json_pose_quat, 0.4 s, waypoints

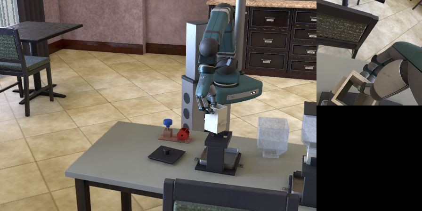R 506 -424 997, 13 33 -94, 29 -91 -28, 5, tips 16 35 124, 24 55 124, 6 55 125. Base. Camera 1693 -1330 1585, -81 46 -36, 50 87 -1
{"arm": {"position": [0.506, -0.424, 0.997], "rotation": [0.156, -0.975, -0.135, -0.086], "gripper": 0.005, "thumb": [0.016, 0.035, 0.124], "index": [0.024, 0.055, 0.124], "middle": [0.006, 0.055, 0.125]}, "base": [0.000, 0.000, 0.000]}

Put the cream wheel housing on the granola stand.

{"arm": {"position": [0.466, -0.344, 0.980], "rotation": [0.107, -0.942, -0.318, -0.014], "gripper": 0.000, "thumb": [0.017, 0.044, 0.121], "index": [0.023, 0.050, 0.122], "middle": [0.006, 0.049, 0.122]}}
